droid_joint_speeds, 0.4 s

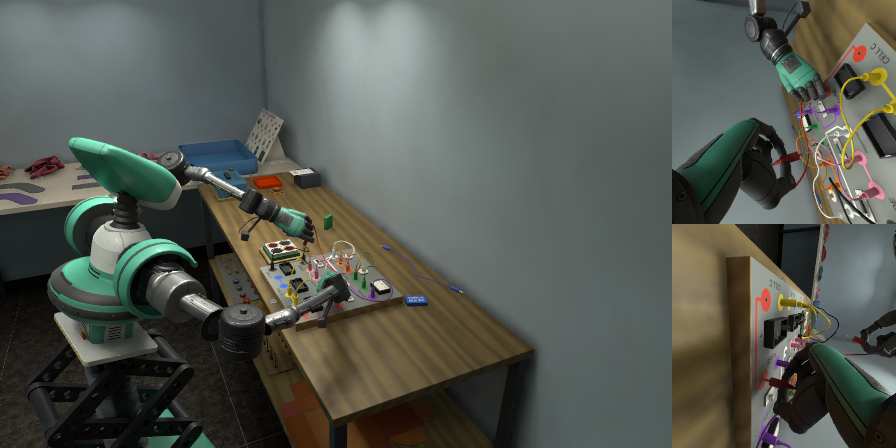R joints 84 86 -78 100 140 -42 -130, 578 -335 858, 77 11 -63, -14 99 0, 0, tips 17 35 106, 19 55 109, 6 45 62, -10 43 55, -22 42 51. L joints 132 6 -104 91 64 -42 6, 579 -186 1000, 75 6 -66, -9 100 -1, 1, tips 19 -35 106, 20 -56 108, 6 -46 62, -10 -44 55, -22 -42 51. Torso joints 149. Base. Camera -283 -1260 1667, 61 68 -41, 74 -67 0

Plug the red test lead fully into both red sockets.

[-0.06, -0.02, -0.02, -0.04, 0.06, 0.03, -0.11, 1.00, 0.000, 0.000, 0.000, 0.000, 0.000, 0.000, 0.000, 0.000, 0.000, 0.000, 0.000, 0.000, 0.000, 0.000, 0.000, 0.00, 0.00, 0.00, -0.01, 0.00, 0.00, -0.01, 1.00, 0.003, 0.002, 0.000, 0.000, 0.000, 0.000, 0.000, 0.003, 0.003, 0.000, 0.000, 0.000, 0.000, 0.000, 0.000, 0.000, 0.000, 0.000, 0.000]
